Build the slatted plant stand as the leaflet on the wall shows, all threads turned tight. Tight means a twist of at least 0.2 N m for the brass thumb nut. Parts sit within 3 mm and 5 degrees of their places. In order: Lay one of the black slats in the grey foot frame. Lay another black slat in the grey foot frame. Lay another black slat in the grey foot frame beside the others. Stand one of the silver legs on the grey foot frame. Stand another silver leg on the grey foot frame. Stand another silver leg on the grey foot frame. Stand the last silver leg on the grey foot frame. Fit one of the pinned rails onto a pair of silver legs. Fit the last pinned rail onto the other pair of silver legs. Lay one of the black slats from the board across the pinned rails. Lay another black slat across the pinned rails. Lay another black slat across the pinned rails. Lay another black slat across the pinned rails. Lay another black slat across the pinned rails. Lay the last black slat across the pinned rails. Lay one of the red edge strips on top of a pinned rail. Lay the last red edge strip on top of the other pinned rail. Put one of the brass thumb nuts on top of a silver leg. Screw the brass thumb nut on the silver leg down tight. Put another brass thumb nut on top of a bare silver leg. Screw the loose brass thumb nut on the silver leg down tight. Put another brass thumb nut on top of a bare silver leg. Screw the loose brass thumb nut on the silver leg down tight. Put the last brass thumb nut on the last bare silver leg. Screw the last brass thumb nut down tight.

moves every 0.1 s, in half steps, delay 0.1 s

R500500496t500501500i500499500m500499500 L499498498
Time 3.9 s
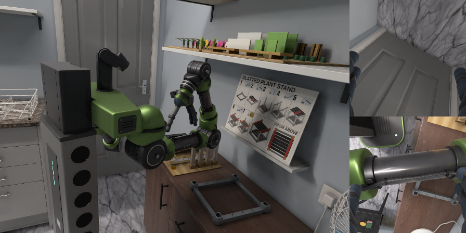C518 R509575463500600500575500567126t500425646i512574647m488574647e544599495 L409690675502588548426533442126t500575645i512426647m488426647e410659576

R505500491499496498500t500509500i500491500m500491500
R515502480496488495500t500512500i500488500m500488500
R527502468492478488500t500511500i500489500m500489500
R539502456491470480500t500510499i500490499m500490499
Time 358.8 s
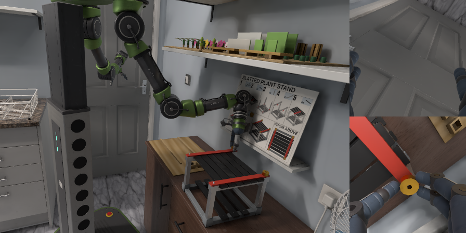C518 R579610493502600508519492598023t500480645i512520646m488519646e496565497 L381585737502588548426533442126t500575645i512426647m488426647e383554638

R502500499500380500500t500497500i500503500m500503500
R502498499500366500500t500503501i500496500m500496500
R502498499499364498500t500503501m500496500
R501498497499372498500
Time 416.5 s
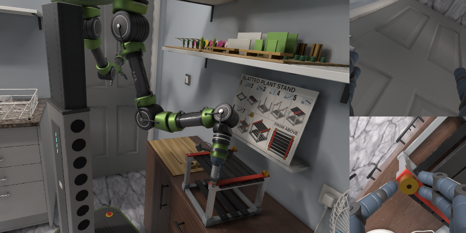C518 R541610421501600509523491597028t500477645i512522646m488522646e474574477 L381585737502588548426533442126t500575645i512426647m488426647e383554638

R501498497499360498500i500496500m500495500
R500498496497400497500t500502499
R500500496498454496500t500509497i500493498m500493497
R497500497499530498500t500514495i500489497m500489496
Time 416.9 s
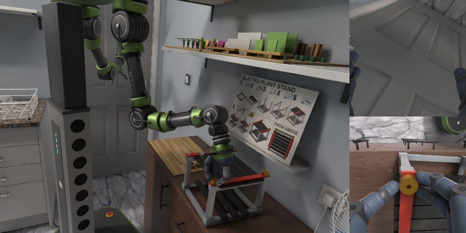C518 R541609421495600507446491584022t500480645i512519647m488518647e467575480 L381585737502588548426533442126t500575645i512426647m488426647e383554638

R495500498500592500500t500511496i500491497m500491497
R495500498501630502500t500507498i500494498m500493498
R497498497500644500500t500506498i500495498m500494498
R495498498498648501500
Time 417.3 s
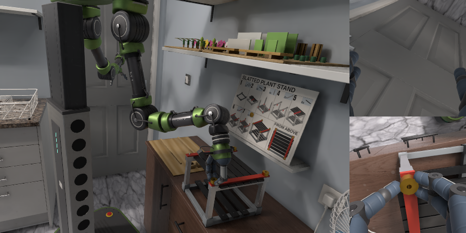C518 R541610421498600509479491597017t500483644i512517646m488516646e469575479 L381585737502588548426533442126t500575645i512426647m488426647e383554638

R495498498498640501500t500505499i500496499m500495499
R497498497498600501500t500502500i500499500m500498500
R498498496499554503500t500499500i500501500m500501500
Rt500498500i500502500m500502500
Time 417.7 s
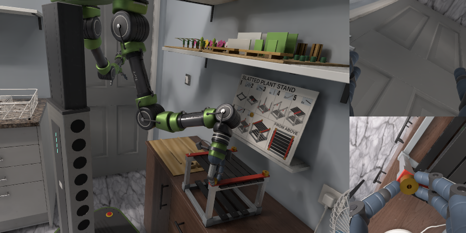C518 R541609421505600506558492581018t500482645i512518646m488517647e477572475 L381585737502588548426533442126t500575645i512426647m488426647e383554638

R499500498t500497500i500503500m500503500
Rt500496500i500504500m500504500
hold
Ri500503500m500503500
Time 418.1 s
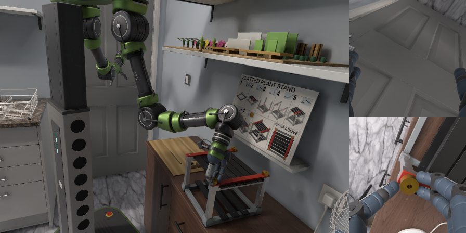C518 R541609421504600506562492578024t500479645i512520647m488520647e478572475 L381585737502588548426533442126t500575645i512426647m488426647e383554638

Rt500498500m500503500
R500500500501474497500
R500500500501428497500t500498501i500501500
R500500500501386497500
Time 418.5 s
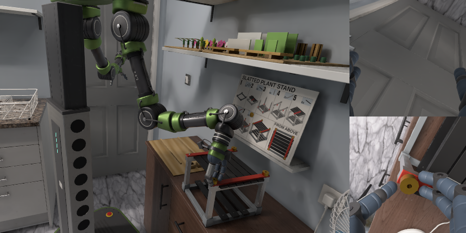C518 R541610421504600507556492583030t500476645i512523647m488524647e476573476 L381585737502588548426533442126t500575645i512426647m488426647e383554638

R499500498500362500500
R499500498499354498500t500505500i500495500m500495500
R501500497499352498500
R501500497497378497500t500506500i500495500m500495500
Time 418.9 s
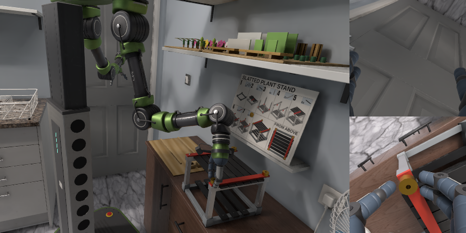C518 R541610421499600509491491599030t500476646i512523647m488523647e470575479 L381585737502588548426533442126t500575645i512426647m488426647e383554638

R500498496497424497500t500503499i500498499m500497499
R498500496499492498500t500510497i500493498m500493498
R497500497500564500500t500512495i500490497m500490497
R495500498501614502500t500510497i500492498m500492498
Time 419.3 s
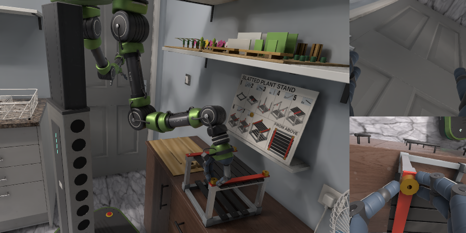C518 R541610421496600507446492584018t500483645i512518646m488518646e467576480 L381585737502588548426533442126t500575645i512426647m488426647e383554638

R495498498500640500500t500508497
R495498498500646500500i500494498m500494498
R497498497498648501500
R497498497499624503500t500504499i500497499m500497499
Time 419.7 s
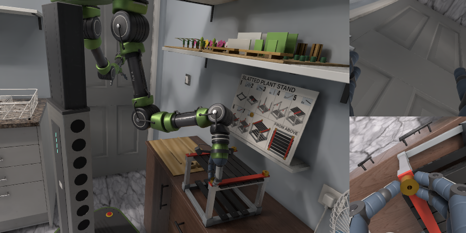C518 R541610421501600509511491599017t500483645i512517646m488517646e472574478 L381585737502588548426533442126t500575645i512426647m488426647e383554638

R499498498499578503500t500500501i500499500m500499500
R499498498t500498500i500501500m500501500
Rt500497500i500503500m500503500
R499500498500476500500t500497499i500504500m500504500
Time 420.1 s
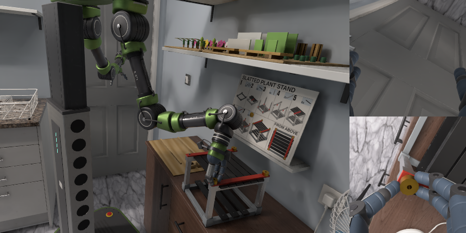C518 R541610421505600507562492578019t500481645i512518646m488518646e477572475 L381585737502588548426533442126t500575645i512426647m488426647e383554638

R501500497500428500500t500496500i500505500m500505500
R502500499502384499500t500496500
R502500499499360498500
R499498498499354498500t500504500i500496500m500495500
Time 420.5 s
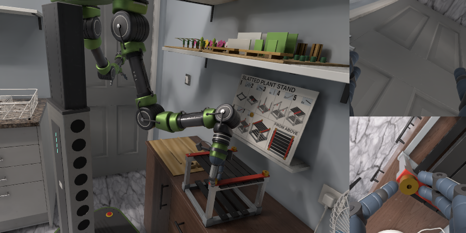C518 R541610421502600509533491594028t500477645i512523646m488522647e475573477 L381585737502588548426533442126t500575645i512426647m488426647e383554638

R499498498499352498500t500504500m500495500
R501498497499378498500m500495500
R501500497498424496500i500499500m500498500
R498500496499492498500t500508497i500494498m500494498
